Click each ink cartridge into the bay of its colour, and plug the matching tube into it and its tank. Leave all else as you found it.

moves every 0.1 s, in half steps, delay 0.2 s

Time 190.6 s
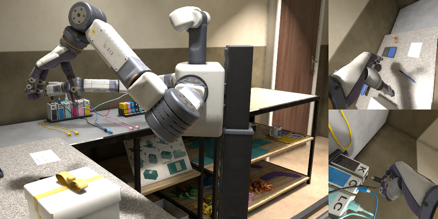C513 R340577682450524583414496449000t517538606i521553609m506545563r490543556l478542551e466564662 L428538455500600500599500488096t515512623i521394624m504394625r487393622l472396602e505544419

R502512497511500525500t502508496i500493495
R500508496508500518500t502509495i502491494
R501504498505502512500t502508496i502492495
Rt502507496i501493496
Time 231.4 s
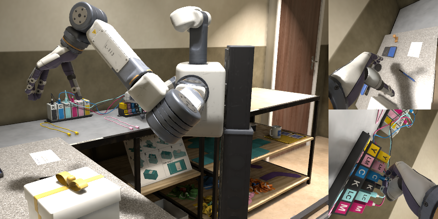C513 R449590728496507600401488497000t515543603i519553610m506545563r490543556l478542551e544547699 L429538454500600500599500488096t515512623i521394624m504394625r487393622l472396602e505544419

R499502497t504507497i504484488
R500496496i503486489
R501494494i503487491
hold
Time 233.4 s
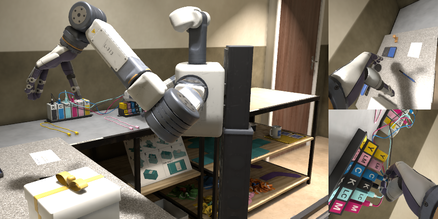C513 R448588728496508600401491496002t517534607i519558607m506545570r490541561l479540555e545546699 L428538455500600500599500488096t515512623i521394624m504394625r487393622l472396602e505544419

R501498489m500500502r500500502
R501498478t500500499m500500502r500500502l500500502
R501500462496498500500m500500501r500500502l500500502
R502500444489494499500r500500502
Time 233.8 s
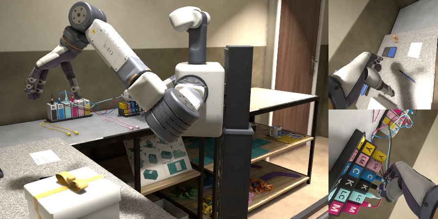C513 R448587727496509600401491497009t517530607i518564607m506544573r490541563l478540557e545546699 L428538455500600500599500488096t515512623i521394624m504394625r487393622l472396602e505544419

R506498421478488499500
R508496405465482496500r500499501
R509496404452474491500l501499501
R509498406445470487500
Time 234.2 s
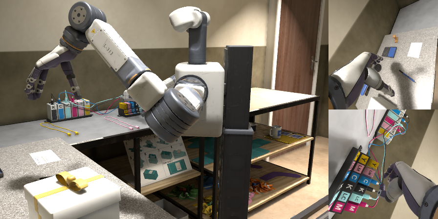C513 R449588713489521597401491491009t517530606i518564607m506544574r490541565l478540559e548543699 L428538455500600500599500488096t515512623i521394624m504394625r487393622l472396602e505544419

R512500410443468484500e554462482
R509502411442468481500e548468484
R507506410442470481500
R506510412444470477500
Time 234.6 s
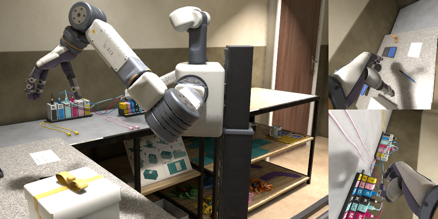C513 R450589692474558578404494472009t517530606i518564607m506544574r490540566l479539560e558535695 L428538455500600500599500488096t515512623i521394624m504394625r487393622l472396602e505544419

R505512413444470473500
R503514414445470471500
R501520413447470468500
R499526412450472467500
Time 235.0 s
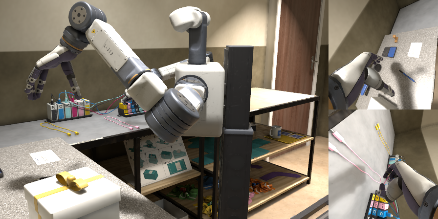C513 R452592672475587542411497454009t517530606i518564607m506544574r490540566l479539560e558531695 L428538455500600500599500488096t515512623i521394624m504394625r487393622l472396602e505544419

R498528414452472463500
R499530417453472462500
R497536432457474462500
R498540451465478464500
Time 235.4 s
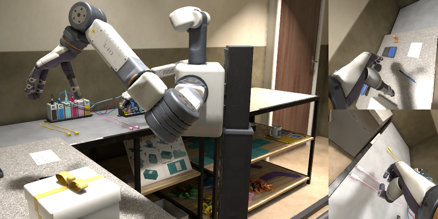C513 R453598651495600504422499437009t517530606i518564607m506544574r490540566l479539560e545543699 L428538455500600500599500488096t515512623i521394624m504394625r487393622l472396602e505544419

R498540471475482472500
R499532490483488481500
R498518499492494491500
hold
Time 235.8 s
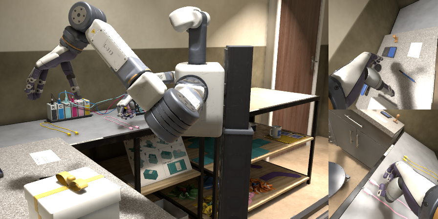C513 R454606641519597483433500426009t517530606i518564607m506544574r490540566l479539560e534556699 L428538455500600500599500488096t515512623i521394624m504394625r487393622l472396602e505544419

R500500500
hold
R500502500
R503508499
R504518498498500499500
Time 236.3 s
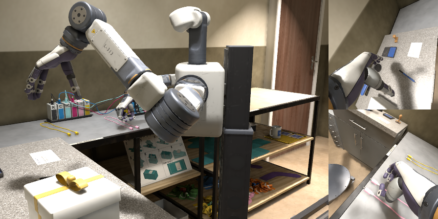C513 R454607641522596481434500425009t517530606i518564607m506544574r490540566l479539560e533557699 L428538455500600500599500488096t515512623i521394624m504394625r487393622l472396602e505544419

R505528496498500496500
R506536494
R505534496
R503530499
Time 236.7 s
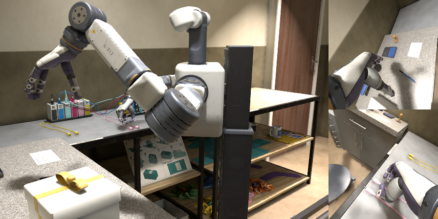C513 R455612640523595479434500425009t517530606i518564607m506544574r490540566l479539560e533558699 L428538455500600500599500488096t515512623i521394624m504394625r487393622l472396602e505544419

R500520500
R500514500
hold
hold
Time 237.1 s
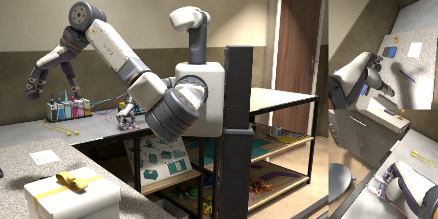C513 R455617640523595480434500425009t517530606i518564607m506544574r490540566l479539560e533560699 L428538455500600500599500488096t515512623i521394624m504394625r487393622l472396602e505544419

hold
R501504498t500505500i501495500
R501506498
hold
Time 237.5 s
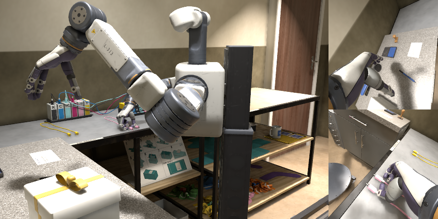C513 R455618640523595480434500425009t518530606i518564607m506544574r490540566l479539560e533560699 L428538455500600500599500488096t515512623i521394624m504394625r487393622l472396602e505544419

Ri500495500
R500506500498500499500
Ri500496500
Rt499503500i500496500
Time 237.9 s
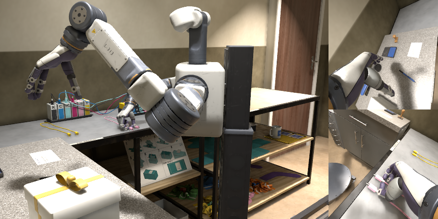C513 R455618640523595480434500425002t518534606i518558608m506544574r490540566l479539560e533560699 L428538455500600500599500488096t515512623i521394624m504394625r487393622l472396602e505544419

Ri500496500
R501500498t499503500i500496500
R501494498t499501499i500498499
R500482500t500505497i501495497m500500498r500501498l500500498
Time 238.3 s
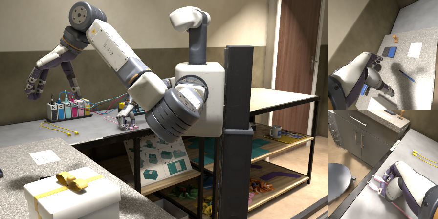C513 R455618640523595479434500425000t518535606i519555608m506544574r490540566l479539560e533560699 L428538455500600500599500488096t515512623i521394624m504394625r487393622l472396602e505544419

R500470500t501507496i501493496m500500497r500500497l501500497
R500464500t501504498i501496498m500500497
R500464500m500500497r500500497l501500497
R500470500m500500497r500500497
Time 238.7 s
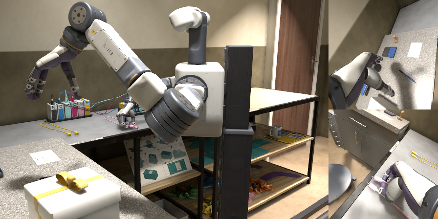C513 R455613640524595479434500425000t517536605i519553607m506544572r490540564l479539558e533558699 L428538455500600500599500488096t515512623i521394624m504394625r487393622l472396602e505544419

R500478500m500500497l500500498
R500488500m500500497r500500497l500500498
hold
Rm500500497r500501497l500501498
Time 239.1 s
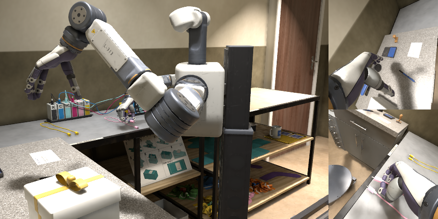C513 R455608640524595479434500425000t518536605i519553607m507544568r490540561l479539555e534557699 L428538455500600500599500488096t515512623i521394624m504394625r487393622l472396602e505544419

hold
hold
Rm500501498r499501499l500501499
hold
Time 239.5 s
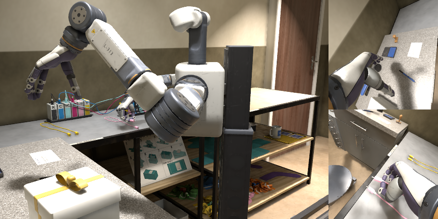C513 R455607640524595479434500425000t518536605i519553607m507544565r491541558l479540553e534557699 L428538455500600500599500488096t515512623i521394624m504394625r487393622l472396602e505544419

hold
hold
hold
R493478505507500508500
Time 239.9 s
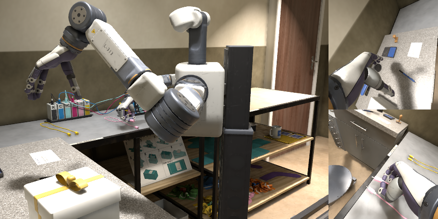C513 R455607640524595479434500425000t518536605i519553607m507545564r490541557l478541552e534557699 L428538455500600500599500488096t515512623i521394624m504394625r487393622l472396602e505544419

R483456513515498518500
R460446530521496523500e490488501
R437448550525496528500
R423454560528496532500
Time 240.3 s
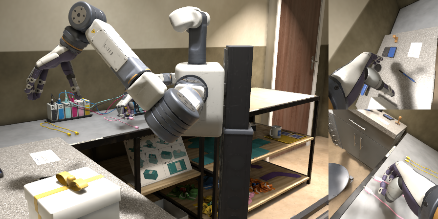C513 R452602642516598486435500424000t518536605i519553607m507545564r490541557l478541552e533555699 L428538455500600500599500488096t515512623i521394624m504394625r487393622l472396602e505544419

R419456562529496535500
R421456563527494534500t500504498i500496498r500501499l500501499
R420456565529494535500t501505498i501495498
R421460563529496535500i501496498
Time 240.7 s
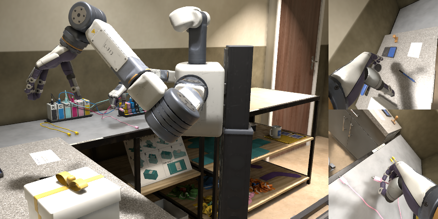C513 R435591656492599506437500422000t518536605i519553607m507545564r490541557l478541552e527557699 L428538455500600500599500488096t515512623i521394624m504394625r487393622l472396602e505544419

R417462566528496536500i501495497m500500499r500501499
R417466566528496536500t501507498i501494497
R417468566528496536500t501508497i501493496
R417472566528494536500t501509496i501492496
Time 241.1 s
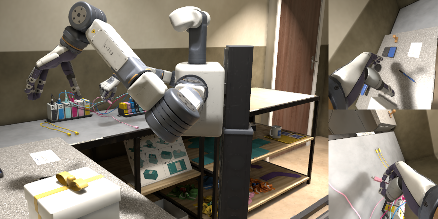C513 R416582670466591525440500420000t518536606i519553607m507545563r490543556l478542551e520560697 L428538455500600500599500488096t515512623i521394624m504394625r487393622l472396602e505544419

R416476567527494538500t501509496i501491495
R413480568527496538500
R413484568527496538500
R412486570527496541500t501510495e461518484
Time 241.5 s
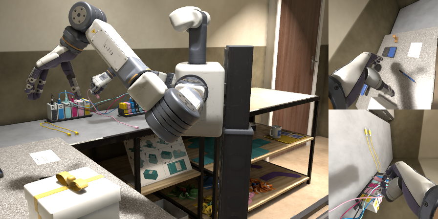C513 R397576685443572539443500418000t517537606i519553608m507545563r490543556l478542551e512564695 L428538455500600500599500488096t515512623i521394624m504394625r487393622l472396602e505544419

R415488569527496541500
R424498561527494541500
R437512550525494542500
R464528530520496534500
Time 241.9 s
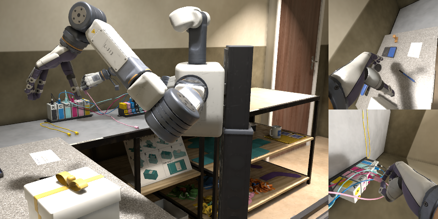C513 R378571700424544548446500416000t517537606i519553608m507545563r490543556l478542551e503569690 L428538455500600500599500488096t515512623i521394624m504394625r487393622l472396602e505544419

R485532514514498524500
R498520503509500512500t501508496i501492495
Rt501505498i501494497
Rt501504498i501495497
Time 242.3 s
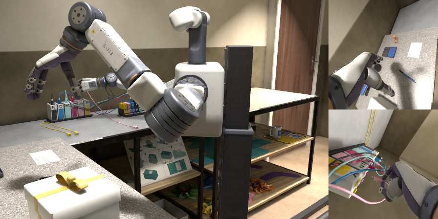C513 R370576706416521550449500414000t517537606i519553608m507545563r490543556l478542551e501577687 L428538455500600500599500488096t515512623i521394624m504394625r487393622l472396602e505544419

hold
Ri501495497m500500501
Rr500500501
R500500500
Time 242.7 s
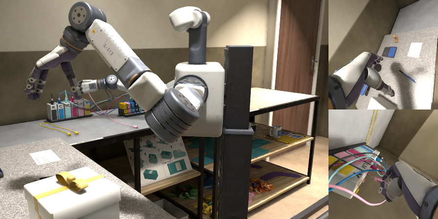C513 R371576705416520550449500414000t517537606i519553608m507545563r490543556l478542551e501577687 L428538455500600500599500488096t515512623i521394624m504394625r487393622l472396602e505544419

hold
hold
hold
hold
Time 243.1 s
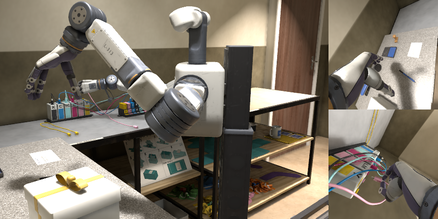C513 R371576705416520550449500414000t517537606i519553608m507545563r490543557l478542551e501577687 L428538455500600500599500488096t515512623i521394624m504394625r487393622l472396602e505544419

hold
hold
hold
hold
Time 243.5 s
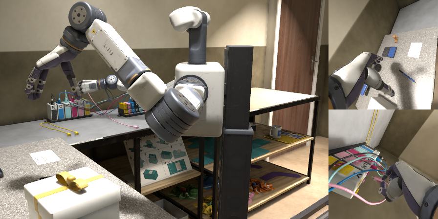C513 R371576705416520550449500414000t517537606i519553608m507545563r490543557l478542551e501577687 L428538455500600500599500488096t515512623i521394624m504394625r487393622l472396602e505544419

R500508500495500502500t501506498i501494497
R503514499489500503500t501507497i501493496r500500499
R503518499488500505500
R502516501490500506500m500500499
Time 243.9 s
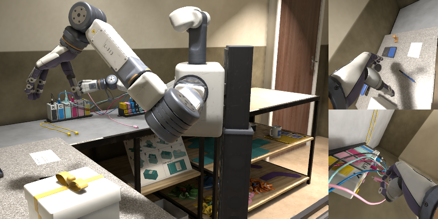C513 R371577705416521550449497414000t517537606i519553608m507545563r490543557l478542551e502579686 L428538455500600500599500488096t515512623i521394624m504394625r487393622l472396602e505544419

R500514500
R500510500
R500510500
R500512500498500499500
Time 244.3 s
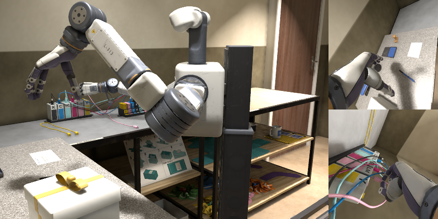C513 R371580705415521549449491415000t517537606i519553608m507545563r490543556l478542551e502582685 L428538455500600500599500488096t515512623i521394624m504394625r487393622l472396602e505544419

R499514502
R499518502t502508496i502492495
R497516501t502510495i502490494
Rt502511494i502489493
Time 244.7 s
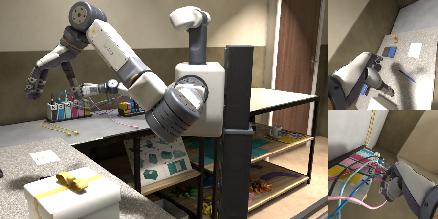C513 R371582705415521549449490415000t517537606i519553608m507545562r490543556l478542551e501583684 L428538455500600500599500488096t515512623i521394624m504394625r487393622l472396602e505544419

Rt502512494i502488492
R499514502501500498500t502513493i502486491
R501516503t503516491i503484489
R501522503t504517490i504483488
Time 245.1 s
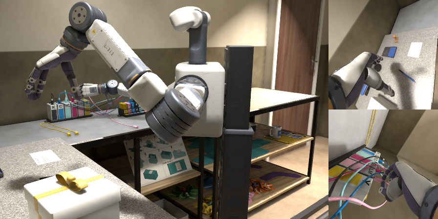C513 R371582705415521549449490415000t516538606i519553609m507545562r490543556l478542551e501583684 L428538454500600500599500488096t515512623i521394624m504394625r487393622l472396602e505544419

R501534503i504482487
R501546503
R500554504
R500550504
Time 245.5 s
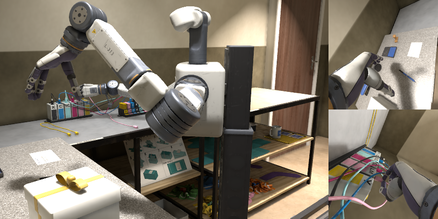C513 R371583706415520549449490415000t516539606i519554609m507545562r490543556l478542551e501584683 L429538454500600500599500488096t515512623i521394624m504394625r487393622l472396602e505544419

hold
hold
hold
hold
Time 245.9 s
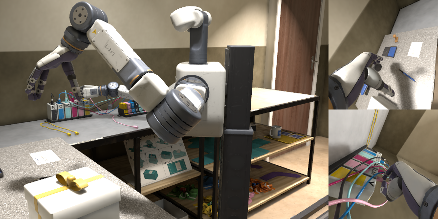C513 R371584706415520549449489415000t515540605i519555609m507545562r490543556l478542551e501585683 L429538454500600500599500488096t515512623i521394624m504394625r487393622l472396602e505544419

hold
hold
hold
hold
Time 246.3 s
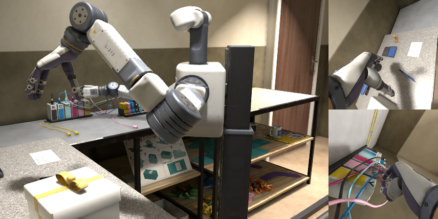C513 R371584706415520549449489415000t515540605i518555609m507545562r490543556l478542551e501585683 L429538454500600500599500488096t515512623i521394624m504394625r487393622l472396602e505544419

R500530504
R499516502t505513492i504483488
R500506500t504512493i503484489e507486511
R503498499t504511494i503486491
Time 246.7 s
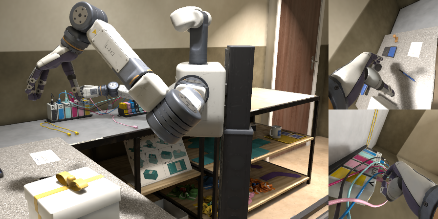C513 R371584706415521549449490415000t515540605i519555609m507545562r490543556l478542551e501584683 L429538454500600500599500488096t515512623i521394624m504394625r487393622l472396602e505544419

R503498499t503510494
hold
R502500501t502510495i502487492
Rt502509495
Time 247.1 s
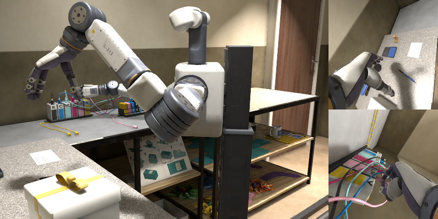C513 R371584705415522549449491415000t516539606i519554609m507545562r490543556l478542551e502583685 L428538455500600500599500488096t515512623i521394624m504394625r487393622l472396602e505544419

Ri502488492
R500498500
hold
Rt501508496i501489494
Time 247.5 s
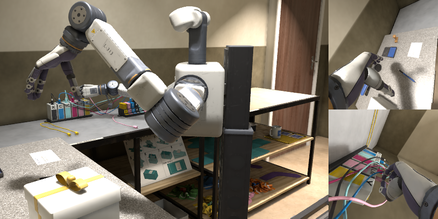C513 R371583705415522549449491415000t517539606i520554609m507545562r490543556l478542551e502582685 L428538455500600500599500488096t515512623i521394624m504394625r487393622l472396602e505544419

R502496501t501505498i500492496
Rt501504498i500493496
hold
Rt501506497i502492495
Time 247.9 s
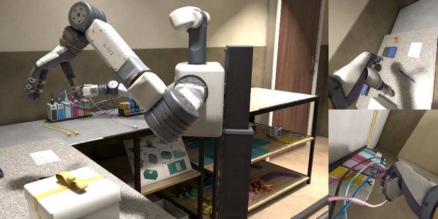C513 R371583705415522549449491415000t517538606i519554610m507545562r490543556l478542551e502582685 L428538455500600500599500488096t515512623i521394624m504394625r487393622l472396602e505544419

R500498500
R500500500t501503498i501496496m500500503r500499502l500499501
Rt500497500i499504498m500499506r500499504l501499503
R502502501t500492500i499509498m500497509r500499506l501497506
R503502499t500491501i499510499m500499508r500499505l501498507
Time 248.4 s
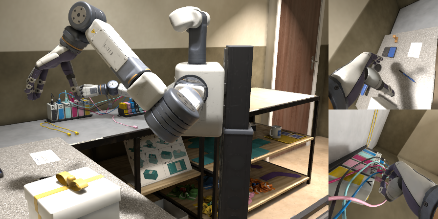C513 R371583705415521549449491415000t518538606i519555609m507544564r490542557l478541551e502582685 L428538455500600500599500488096t515512623i521394624m504394625r487393622l472396602e505544419

R507502495m500499504r500500502
R515502490t500498500i499503500m500501503r500500502
R531500481498500496500r500500502l500500502
R548498472496500491500l500500501
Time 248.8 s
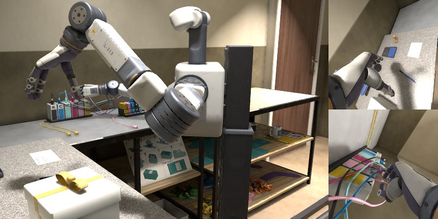C513 R372583705415522549449491415009t518529607i518565608m507543572r490541562l479539558e504582686 L428538455500600500599500488096t515512623i521394624m504394625r487393622l472396602e505544419

R568498458491500483500r500500502
R583500446485500473500
R593502438478502462500r500499501
R594502436473504455500r500499501
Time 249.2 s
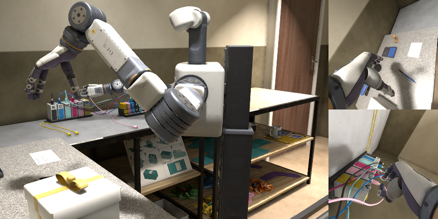C513 R384583698418531548448492415009t518530606i518565607m507543574r490541565l479539560e519571695 L428538455500600500599500488096t515512623i521394624m504394625r487393622l472396602e505544419

R592504435469504453500
R592506435468504452500
R592508435468504452500
R592510435466504451500
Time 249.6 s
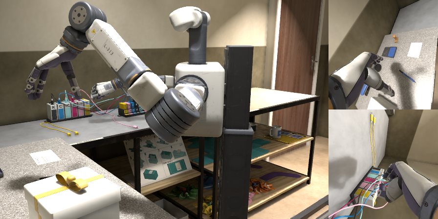C513 R405585684434563541443493418009t518530606i518565607m507543574r490540566l479539560e530559699 L428538455500600500599500488096t515512623i521394624m504394625r487393622l472396602e505544419

R591514437466504451500
R591520437467504453500
R589526436467504453500
R588530437465504452500
